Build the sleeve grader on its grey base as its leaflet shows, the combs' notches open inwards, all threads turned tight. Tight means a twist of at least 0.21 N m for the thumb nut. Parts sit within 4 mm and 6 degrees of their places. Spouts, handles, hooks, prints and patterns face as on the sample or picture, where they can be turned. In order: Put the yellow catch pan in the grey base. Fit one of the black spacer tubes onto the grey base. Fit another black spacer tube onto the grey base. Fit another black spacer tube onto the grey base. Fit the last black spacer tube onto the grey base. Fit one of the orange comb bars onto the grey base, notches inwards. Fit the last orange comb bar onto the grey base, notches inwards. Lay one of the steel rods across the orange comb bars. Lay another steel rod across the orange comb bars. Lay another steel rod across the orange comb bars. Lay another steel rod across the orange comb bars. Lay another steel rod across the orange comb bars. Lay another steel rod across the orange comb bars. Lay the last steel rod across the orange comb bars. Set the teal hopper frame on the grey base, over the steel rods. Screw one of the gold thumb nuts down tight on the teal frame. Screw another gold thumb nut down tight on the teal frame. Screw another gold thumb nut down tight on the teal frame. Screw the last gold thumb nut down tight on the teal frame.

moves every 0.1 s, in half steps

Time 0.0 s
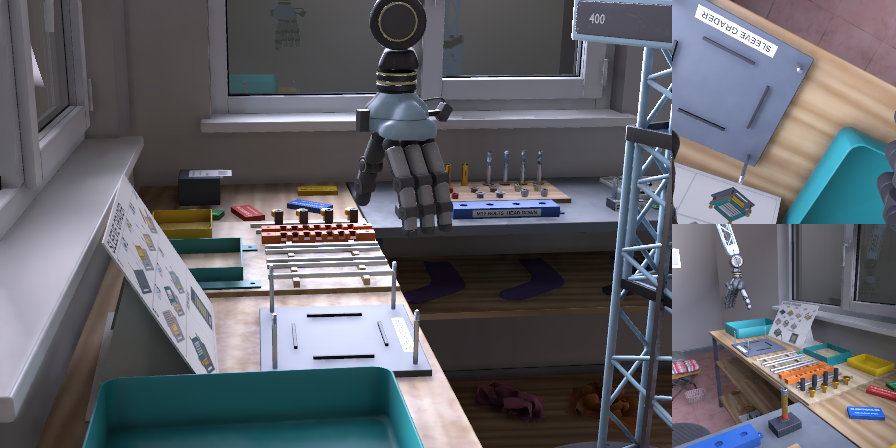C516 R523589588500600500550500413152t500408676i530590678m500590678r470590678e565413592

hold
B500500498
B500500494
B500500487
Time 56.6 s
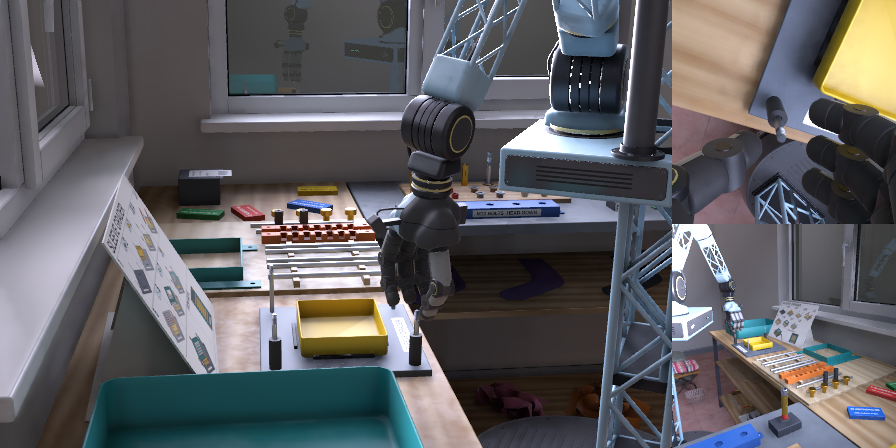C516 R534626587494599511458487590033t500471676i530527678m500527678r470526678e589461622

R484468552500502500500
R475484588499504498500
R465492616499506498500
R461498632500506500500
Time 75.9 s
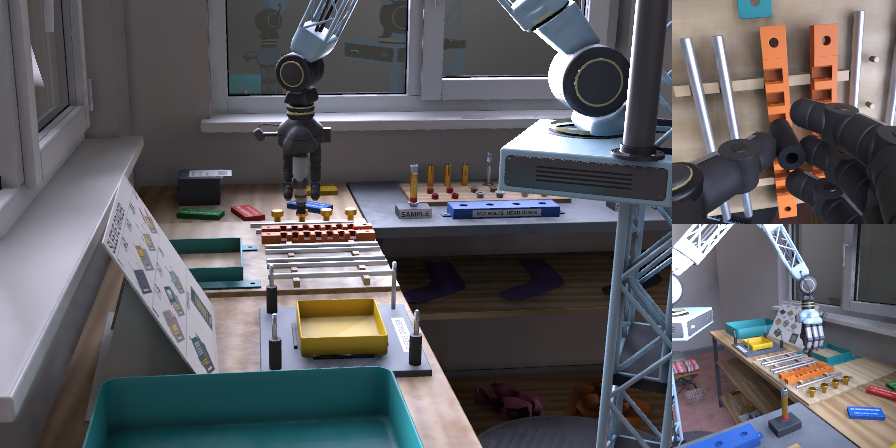C516 R482623739499599512500488599015t500483675i530512676m500521679r470513676e541460700

R564490370499498498500
R562490371
R562490371499498498500
R563490373
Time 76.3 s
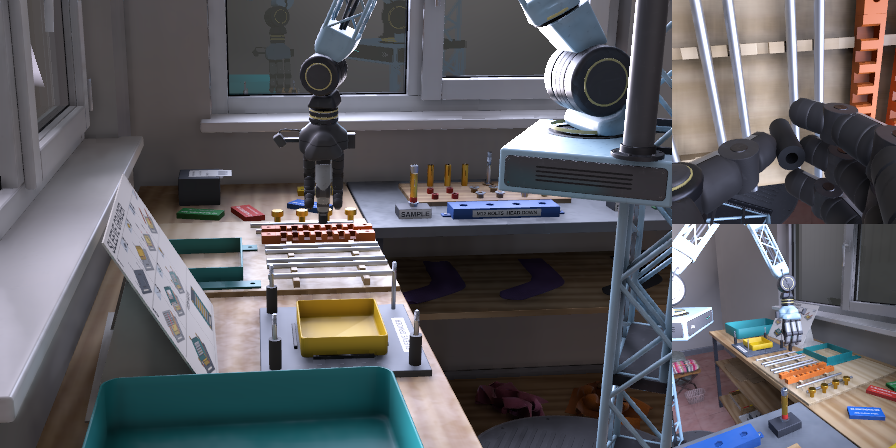C516 R493621716499599512499488599015t500483675i530512676m500521679r470512676e551453684

R563490373499498498500
R561490374e554478441
R560490376500498500500e550478463
R559490379500498500500e546478481
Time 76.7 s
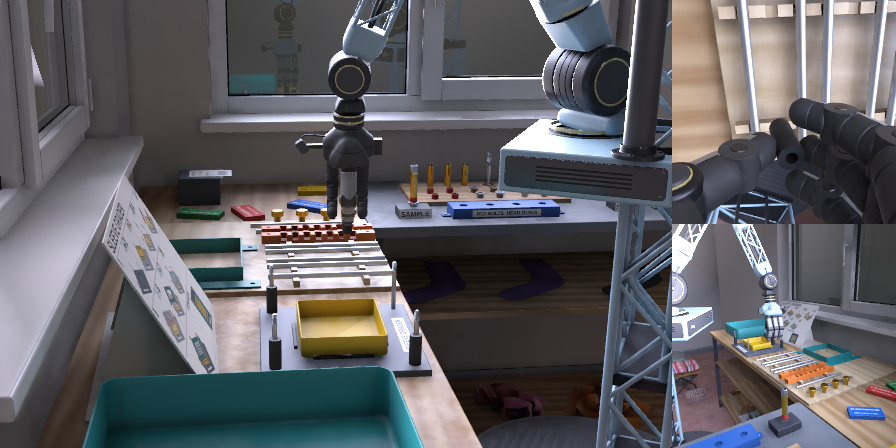C516 R507619687499599512497488599015t500483675i530512676m500521679r470512676e562448671

R559490379e545482478
R559490379499498498500
R559490379
R555492385
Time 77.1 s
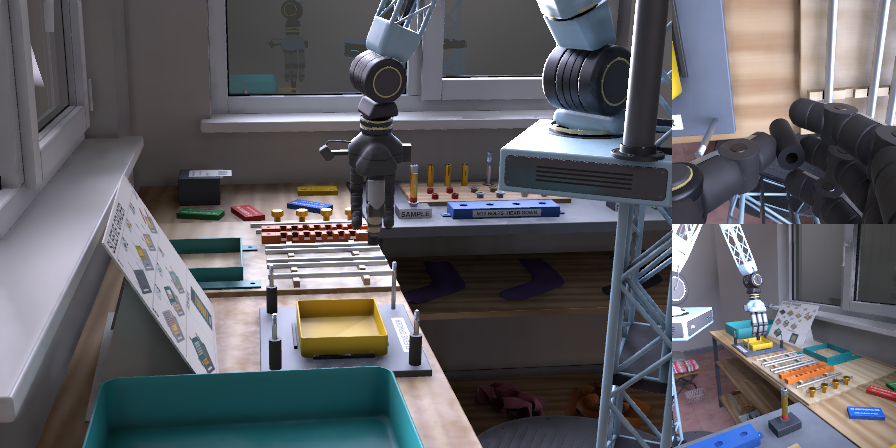C516 R519617662499599512496488599015t500483675i530512676m500521679r470512676e572445663

R548496401497498499500
R536502429
R521506457
hold
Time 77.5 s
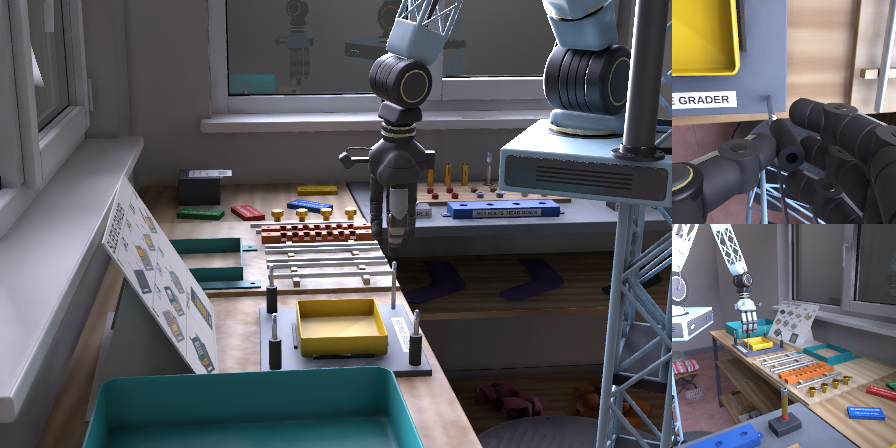C516 R527617647499599512495488599015t500483675i530512676m500521679r470512676e578446656

R502502495t500507498m500487495
R501500502500500500500
hold
hold
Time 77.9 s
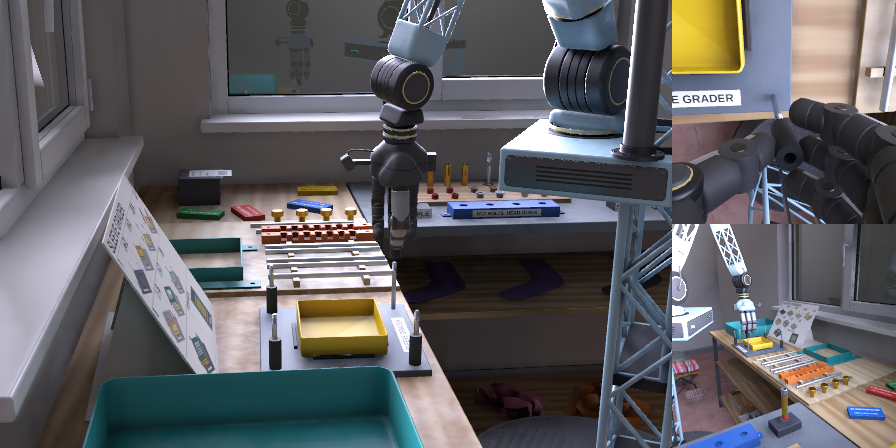C516 R528618646499599512495488599014t500482675i530512676m500520678r470512676e578446656

hold
R498502501503500501500
R497506497505500502500
R498510496505500502500
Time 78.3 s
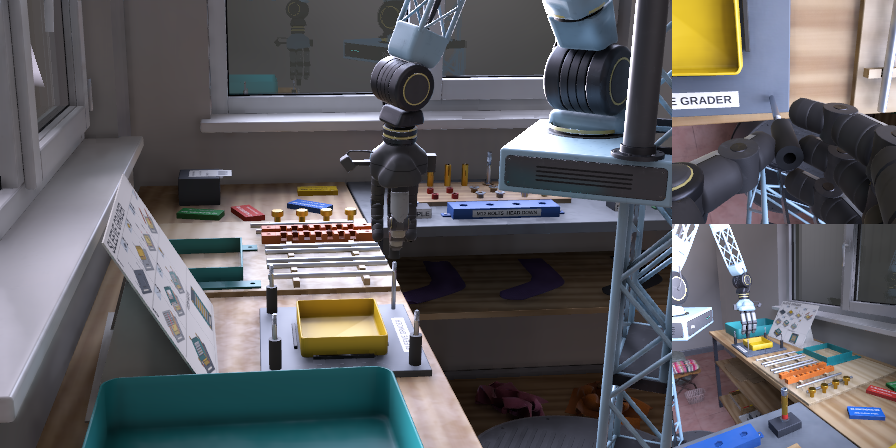C516 R527618646498599513495487599014t500482675i530512676m500520678r470512676e578446654

R499512498
R501512502
R501512502
R502508499
